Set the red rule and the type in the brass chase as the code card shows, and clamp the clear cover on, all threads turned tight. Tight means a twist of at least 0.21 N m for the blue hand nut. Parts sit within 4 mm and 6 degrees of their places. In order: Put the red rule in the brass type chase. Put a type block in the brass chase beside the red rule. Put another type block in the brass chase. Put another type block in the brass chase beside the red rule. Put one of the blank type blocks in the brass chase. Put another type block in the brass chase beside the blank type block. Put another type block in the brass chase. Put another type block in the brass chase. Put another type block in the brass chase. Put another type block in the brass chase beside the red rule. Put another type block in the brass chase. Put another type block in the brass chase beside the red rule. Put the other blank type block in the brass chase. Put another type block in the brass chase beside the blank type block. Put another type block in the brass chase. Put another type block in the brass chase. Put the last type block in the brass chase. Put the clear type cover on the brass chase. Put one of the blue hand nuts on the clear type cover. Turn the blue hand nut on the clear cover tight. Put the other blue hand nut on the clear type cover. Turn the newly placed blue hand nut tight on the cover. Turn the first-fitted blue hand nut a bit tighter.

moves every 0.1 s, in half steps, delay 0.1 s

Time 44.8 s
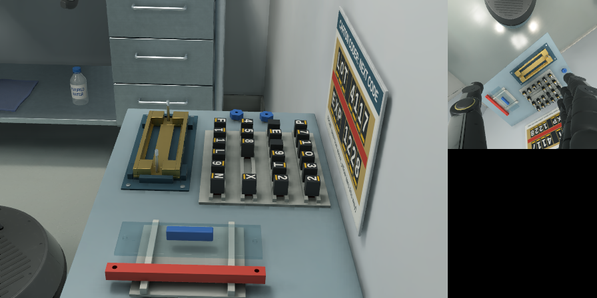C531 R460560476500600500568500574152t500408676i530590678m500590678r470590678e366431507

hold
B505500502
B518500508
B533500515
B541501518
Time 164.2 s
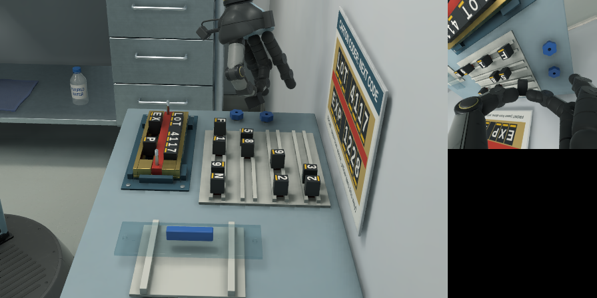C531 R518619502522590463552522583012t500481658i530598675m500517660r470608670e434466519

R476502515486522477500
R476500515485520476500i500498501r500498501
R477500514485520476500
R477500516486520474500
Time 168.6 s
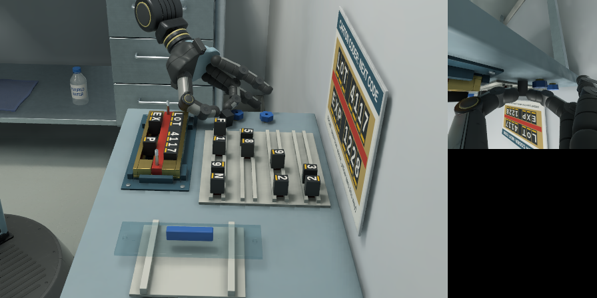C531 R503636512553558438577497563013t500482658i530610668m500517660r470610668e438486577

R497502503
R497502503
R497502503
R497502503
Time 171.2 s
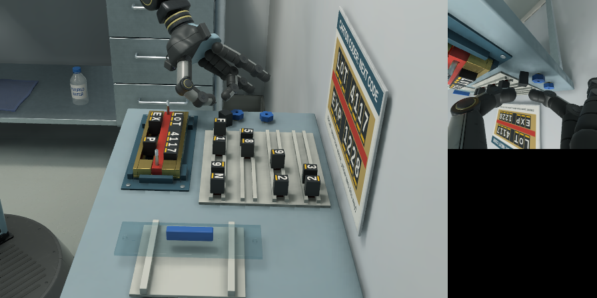C531 R501630514545572447570508571022t500477658i530624658m500522661r470623658e432474574

R501494499511490520500e488492511
R497496491510490519500e486514552
R503496497510488516500e485538594
R506494500510488516500e481562616
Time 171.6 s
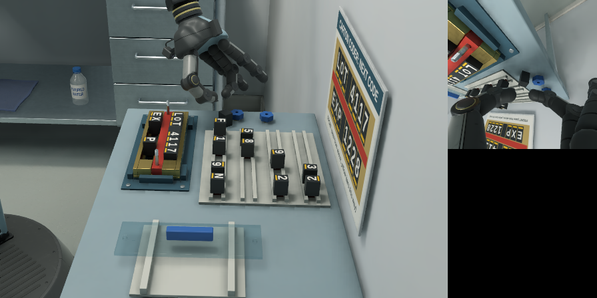C531 R501629513537583457562513578022t500477658i530624657m500522661r470624657e429472577

R511488497515480524500e489564596
R509486497518466539500e508538531
R503490489516456543500e523516478
R502498484511448537500e528504454
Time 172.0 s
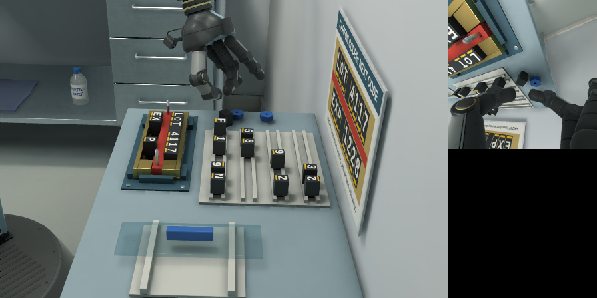C531 R503627514527592471546515588022t500477658i530624657m500522661r470624657e428481592

R502502493508440531500e528494443
R503504494508436528500
R503504489509436524500
R503504492511436520500
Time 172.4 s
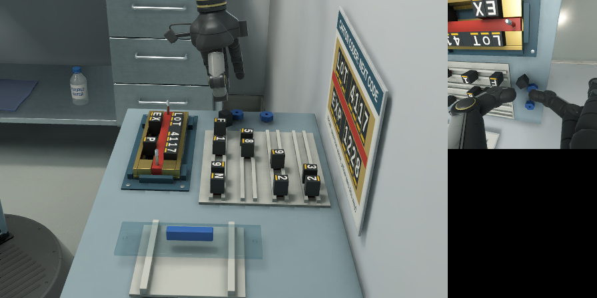C531 R503627513512598485502515599022t500477658i530624657m500522661r470624657e433481582

R504502493512438519500
R503504494512440516500
R503504494511450514500
R502502496508464509500
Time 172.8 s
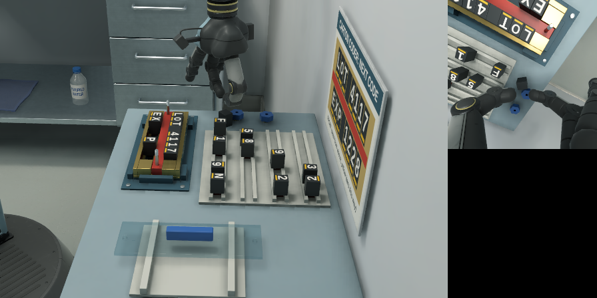C531 R504628511503600496456505590022t500477658i530624657m500522661r470624657e438479568

R501500499507480504500
R500500500504492502500
hold
R500500500
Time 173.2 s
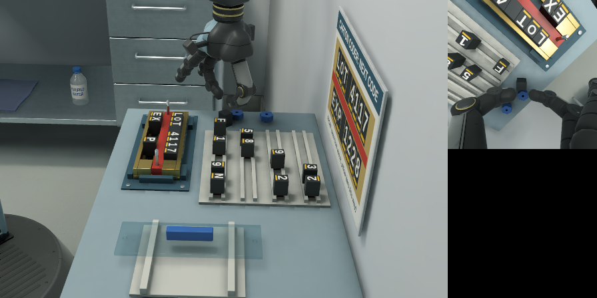C531 R504629511499600501440498580022t500477658i530624657m500522661r470624657e440480562

hold
R500510500499500499500
R504524502496502498500
R506532503
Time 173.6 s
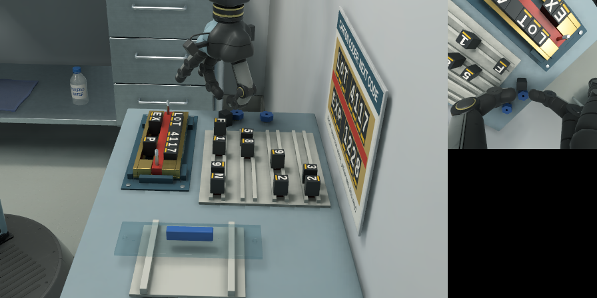C531 R504629511499600501440499580022t500477658i530624657m500522661r470624657e440480562

R504530502499500499500
R500522497
R499514499
hold
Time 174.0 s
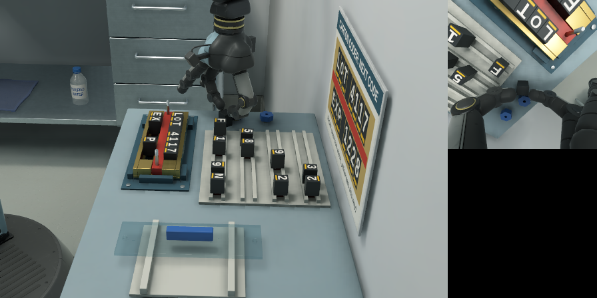C531 R505635511500600500441500580022t500477658i530624657m500522661r470624657e442484563

hold
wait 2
Rm500499499
Rt500504500m500496499
R499502499t500505500m500495499
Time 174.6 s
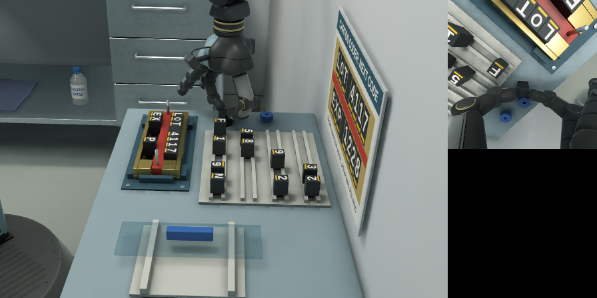C531 R505636511500600500441500580022t500477658i530624657m500522660r470624657e442485563

Rm500495500
R500504500t500499500m500499500
R499502501t500500499i500498502m500496498r500498502
R499498501t500501498i500494505m500495497r500494505
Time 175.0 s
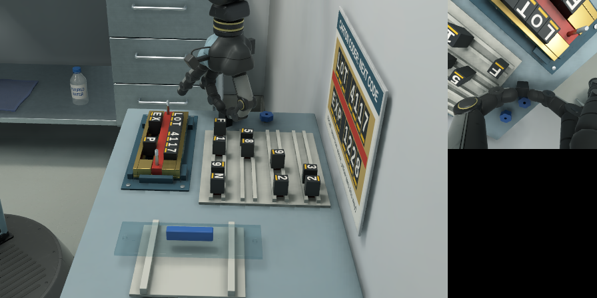C531 R505636511500600500441500580017t500479658i530624657m500520660r470624657e442485563

R500478500t500503499i500493506m500495498r500493506
R497452497i500492506r500492506
R490418490500494500500i500492506r500492506
R479404476500484503500t500504498i500492506m500494498r500492506e462432486
